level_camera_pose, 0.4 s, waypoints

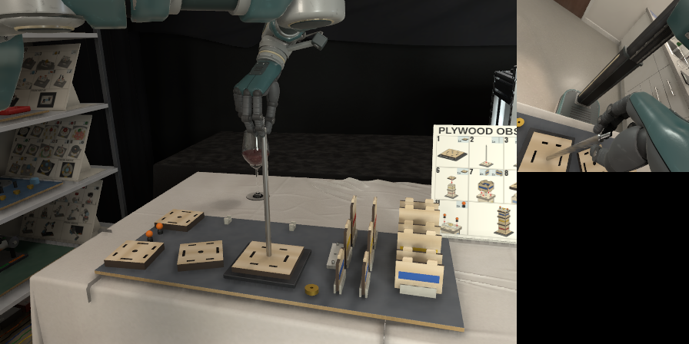R 2 167 861, 0 100 0, -59 0 -81, 14, tips 15 32 124, 23 61 125, 7 61 125, -10 41 66, -21 39 60. Base. Camera 498, -1 29 96, 100 5 0
R500542465500600500441500419014t500500500i500500500m500500500r500500500l500500500 B500500500

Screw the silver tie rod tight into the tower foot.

R501542465500600500501500400014t500501500r500500499
